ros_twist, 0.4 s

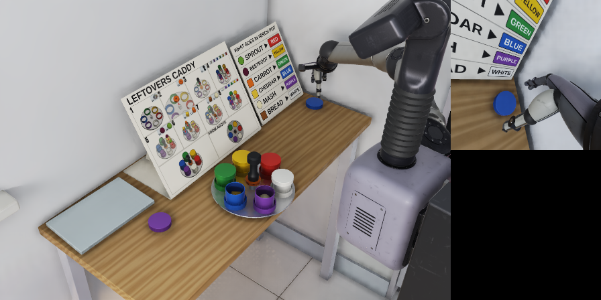R 590 -514 77, -1 0 -100, 71 -70 -1, 81, tips 13 -8 104, 20 87 105, 6 87 105, -9 33 55. Base. Camera -252 727 950, 57 -55 -61, -70 -72 0

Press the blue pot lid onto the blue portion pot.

twist: {linear: {x: 0.004, y: -0.007, z: -0.064}, angular: {x: 0.00, y: 0.00, z: 0.00}}
gripper: {position: 0.081}
thumb: {thumb_x: 0.000, thumb_y: 0.000, thumb_z: 0.000}
index: {index_x: 0.000, index_y: 0.000, index_z: 0.000}
middle: {middle_x: 0.000, middle_y: 0.000, middle_z: 0.000}
ring: {ring_x: 0.000, ring_y: 0.000, ring_z: 0.000}
cmd_vel: {linear: {x: 0.000, y: 0.000}, angular: {z: 0.000}}
